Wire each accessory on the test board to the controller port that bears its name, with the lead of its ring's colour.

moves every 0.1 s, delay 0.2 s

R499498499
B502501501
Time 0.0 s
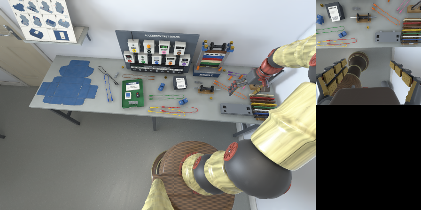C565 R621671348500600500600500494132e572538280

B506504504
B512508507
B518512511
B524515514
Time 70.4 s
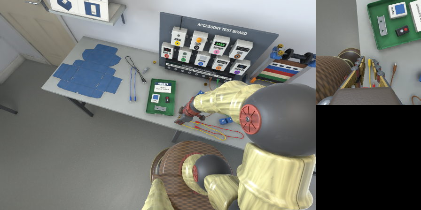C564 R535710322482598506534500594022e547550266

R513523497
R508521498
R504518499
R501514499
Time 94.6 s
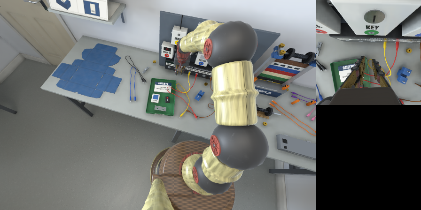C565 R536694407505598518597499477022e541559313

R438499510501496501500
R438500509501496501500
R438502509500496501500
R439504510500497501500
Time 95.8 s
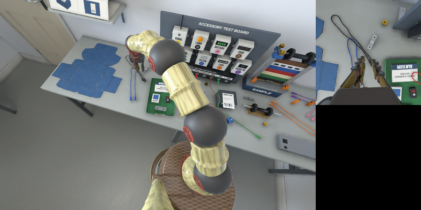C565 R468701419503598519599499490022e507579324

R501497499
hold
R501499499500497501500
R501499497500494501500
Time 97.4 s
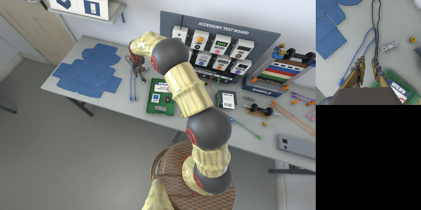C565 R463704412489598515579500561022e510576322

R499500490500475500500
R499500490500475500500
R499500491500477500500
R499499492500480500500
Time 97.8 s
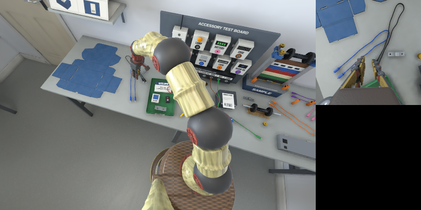C565 R462705408484598510552500585022e511576322

R499499494500484500500
R499499495500488501500
R500499496500492501500
R501498497500496500500
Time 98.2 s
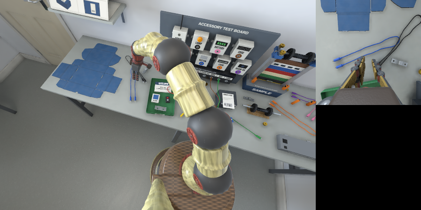C565 R461706405482598505525500597022e511577323

hold
hold
hold
R500496496500496500500
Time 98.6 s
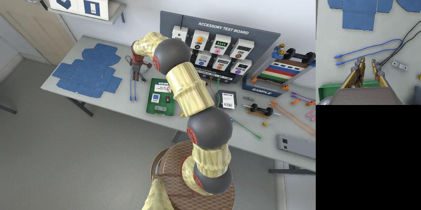C565 R461706404481598503518500598022e511577323

R499494492500491500500
R497490488500485500500
R496488484500480500500
R495487482500476501500
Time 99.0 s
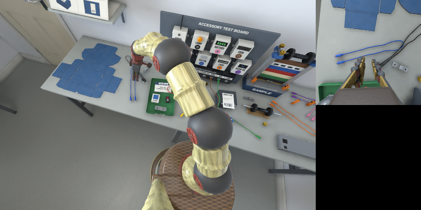C565 R461705403481598502512500599022e511576323

R495488480500474501500
R495489479500474500500
R495490479500473500500
R494493479500473500500
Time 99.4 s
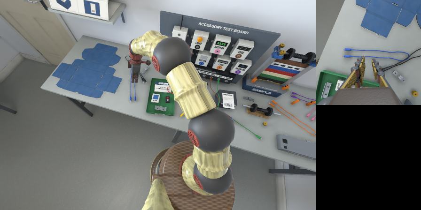C565 R459701397481598497484500599022e511574320

R495495479500473500500
R495497479500473500500
R495498479500473500500
R495500479500473500500
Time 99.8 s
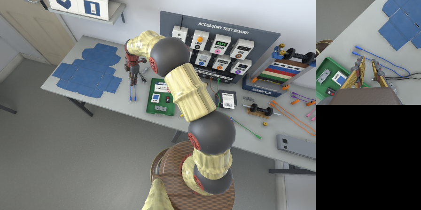C565 R456698389484598490448500585022e509572317

R495502479500473500500
R495504479500473501500
R495506480499473501500
R496508480500473500500
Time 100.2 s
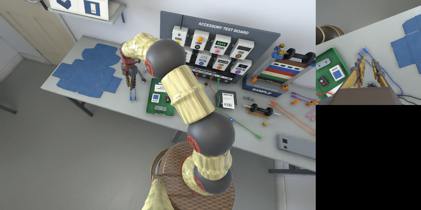C565 R453699380490598485416500555022e506571315

R495510480500474500500
R495509482500476500500
R496508484500479500500
R498506488500484500500
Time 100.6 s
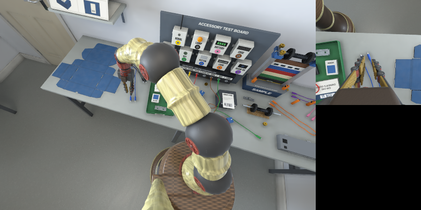C565 R451703372496598481402500519022e502573313

R499504491500489500500
R500501494500494500500
hold
hold
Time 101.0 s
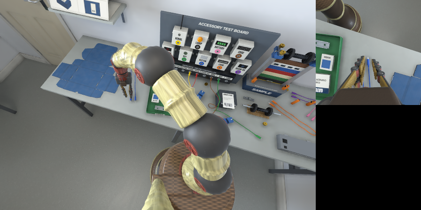C565 R449706367501598481400500494022e499574312

hold
R501504504
R501511509
R501519513
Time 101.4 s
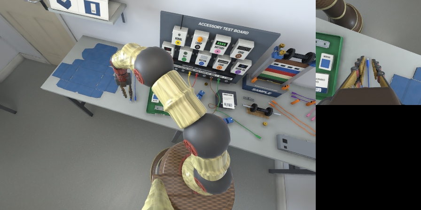C565 R449707367502598481400500492022e498574312

R501521515
R501522511
R501520506501501501500
R501517502
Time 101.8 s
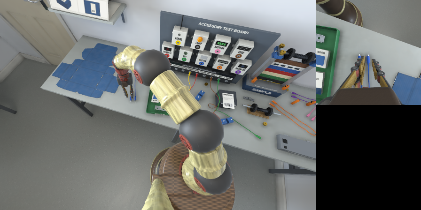C565 R449714372502598480400500492022e497581317

R501513499
R501507499
R501501499
hold
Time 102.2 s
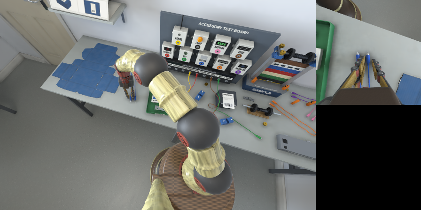C565 R449722373501598481400500493023e496587320

hold
R501501499500500500478
hold
hold
hold
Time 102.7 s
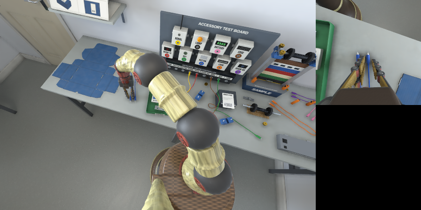C565 R449722374502598481400500493022e495587320

hold
hold
hold
hold
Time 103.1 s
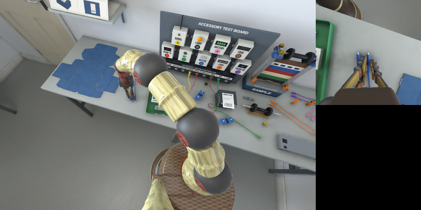C565 R449723374502598481400501493011e495587320

hold
hold
R501492490
R502483481
R504473468
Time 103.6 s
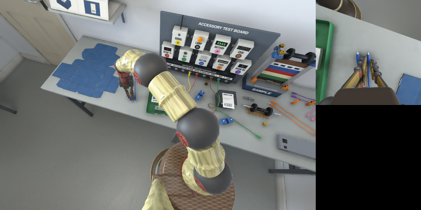C565 R449723374502598481400500493010e495587320

R505467460499502500500
R506454467499509500500
R507441481498518500500
R506431496497524500500
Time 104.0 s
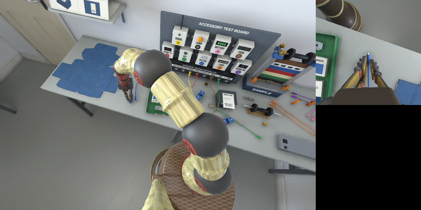C565 R450716364501598482400500493010e498576311

R506430504496526500500
R506429508497527500500
R507429508497527500500
R509428508497528501500
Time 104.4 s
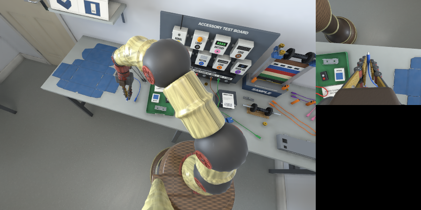C565 R452689359494598480403499525010e507560302

R510428509497528501500
R512430510497527502500
R514432510497527502500
R516432511497527503500
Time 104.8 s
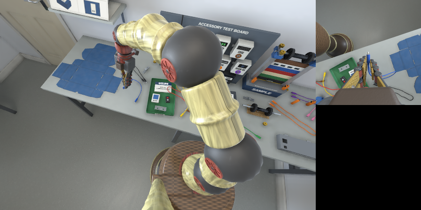C565 R455664362486597481417499556010e517547294

R518432512497527503500
R520434512497527504500
R522436513497527504500
R524439513498526504500
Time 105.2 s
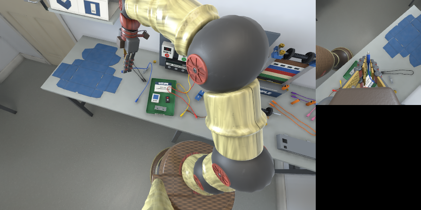C565 R462632367474595486450499586010e527539286

R526445512499526504500
R529456510499527503500
R533467508500527502500
R538482506500527501500
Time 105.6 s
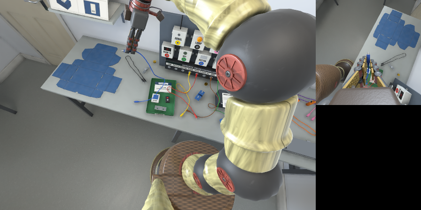C565 R470610372465593494481500598010e535533278

R542496504500527500500
R547516502499528498500
R550532501499528497500
R548545502499527496500
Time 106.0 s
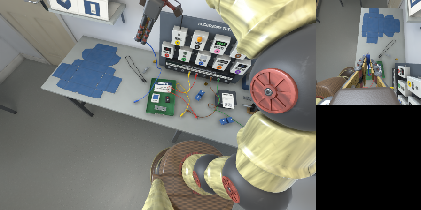C565 R486599376462592510526500597010e541530268

R545550503498527496500
R541553506497527496500
R539556508497527496500
R536558510497527496500
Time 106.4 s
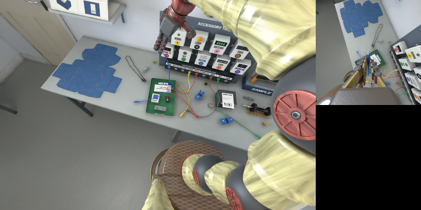C565 R505616377472594521561501579010e544530262

R534559511497527496500
R532560512497527497500
R531561513497527498500
R529561515497527498500
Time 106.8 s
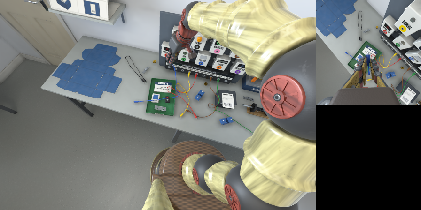C565 R518637381483595524584501554010e544533269

R528559517497527498500
R526559520497527498500
R524558524497526499500
R520555527498523499500
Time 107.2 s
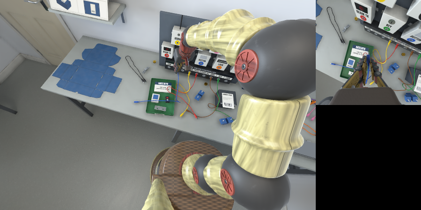C565 R531662387495597523598501518010e544539285

R517550528499518500500
R514543527499512500500
R512539526500507500500
R509535525
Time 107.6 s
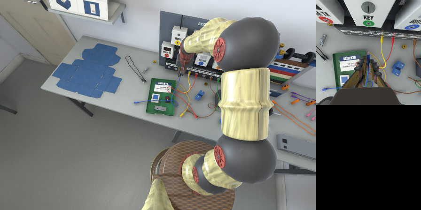C565 R541688398504598519598500479010e544552305

R508532522501501500500
R507525519
R505519515
R502510508
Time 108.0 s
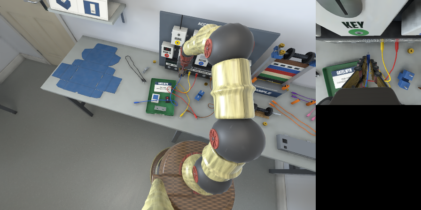C565 R545702408505598517596500473010e545564319

R500503502
R500499499
hold
hold
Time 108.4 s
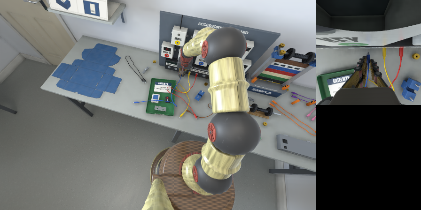C565 R546709413505598518596501472010e545569323

R501498502
R502497506500499500500
R503496508
R503497507
